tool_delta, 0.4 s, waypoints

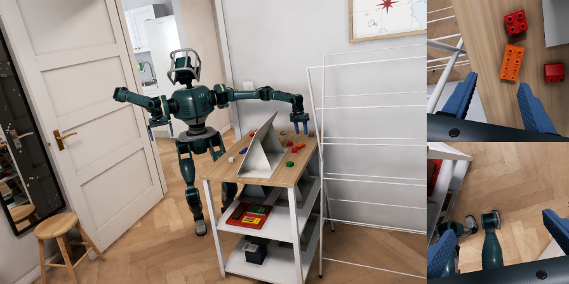R -402 534 1784, 0 100 0, -98 0 -20, 110. L 440 666 1839, 6 100 -6, -60 8 79, 52. Base. Camera 1531, -6 33 94, 99 17 0

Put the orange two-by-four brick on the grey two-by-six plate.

R500500500 L506524584491501494500 B500500500
